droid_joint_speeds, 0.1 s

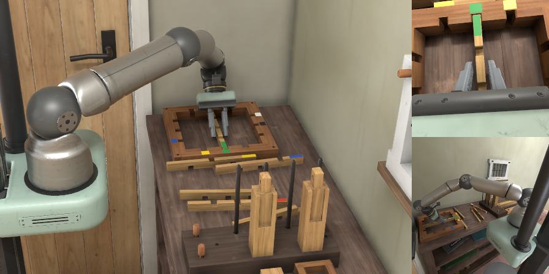R joints -33 80 39 56 121 -94 164, 474 383 28, 0 -62 -79, -100 -1 0, 25. Torso joints 583. Base. Camera 157 -1336 1041, 14 85 -51, 99 -15 1

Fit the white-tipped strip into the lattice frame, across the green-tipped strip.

[0.04, -0.14, 0.03, 0.11, 0.04, -0.05, 0.01, 0.77, 0.000, 0.000, 0.000, 0.00]
